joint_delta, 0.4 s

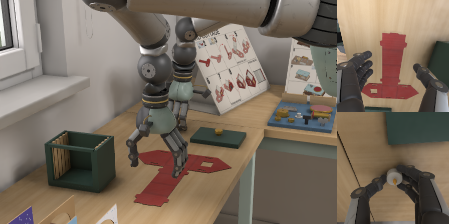R joints 91 10 -125 56 -57 18 32, 672 -141 19, 6 1 -100, -34 94 -1, 30, tips 0 -21 144, 23 16 145, 0 26 147, -23 16 145. L joints 105 45 -124 119 -64 -2 1, 443 232 74, 1 0 -100, 94 35 0, 92, tips 0 56 145, 23 -54 147, 0 -54 147, -23 -54 147. Torso joints 724. Base. Camera -248 1003 550, 61 -72 -32, -77 -64 -1

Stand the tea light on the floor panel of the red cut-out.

R547524529573461487526485t500509497i500500500m500489498r500500500 L500500500501500500500501t500500500i500500500m500500500r500500500 B500500500
